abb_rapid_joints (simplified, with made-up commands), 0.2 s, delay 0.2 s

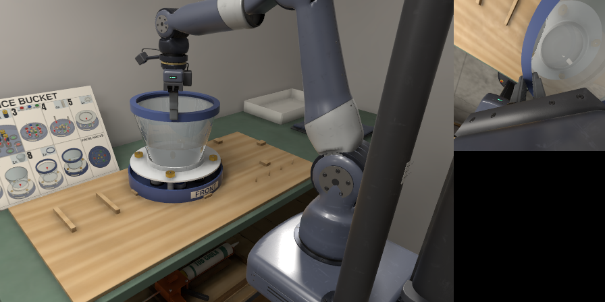R joints -10 28 75 2 79 -43, 514 87 274, -3 4 -100, 79 -61 -4, 15. Torso joints 549. Base. Camera -206 607 583, 64 -64 -42, -69 -72 4
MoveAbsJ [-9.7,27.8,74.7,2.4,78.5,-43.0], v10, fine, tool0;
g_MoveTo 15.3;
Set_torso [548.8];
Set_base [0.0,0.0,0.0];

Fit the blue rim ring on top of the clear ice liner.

MoveAbsJ [-10.4,28.4,75.9,0.9,76.6,-41.9], v40, fine, tool0;
g_MoveTo 0.3;
Set_base [-0.2,0.0,0.0];
